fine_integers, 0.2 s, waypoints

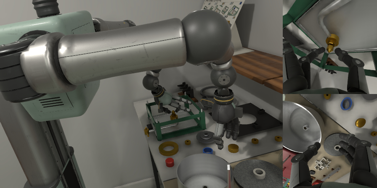R 525 8 956, -1 -1 -100, 62 79 -2, 49, tips 0 -35 145, 23 32 146, 0 33 146, -23 33 147. L 373 405 884, 36 32 -87, -89 38 -23, 25, tips 0 22 145, 23 -101 131, 0 -20 147, -23 -103 129. Base. Camera 338 -659 1448, -9 92 -38, 99 3 -17
52461,788,95622,-10192,-29608,203,4943,0,-3455,14500,2303,3233,14641,0,3258,14648,-2303,3266,14684,37308,40454,88379,-15096,21631,811,2496,0,2235,14471,2303,-10064,13099,0,-2030,14661,-2303,-10260,12901,0,0,0

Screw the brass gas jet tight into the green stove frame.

52448,736,95626,-10311,-29570,210,4933,0,-3513,14495,2303,3234,14650,0,3294,14654,-2303,3297,14650,37593,40516,88126,-16737,23982,390,2464,0,2277,14509,2303,-10284,12885,0,-1974,14654,-2303,-10194,12991,42,-56,-2
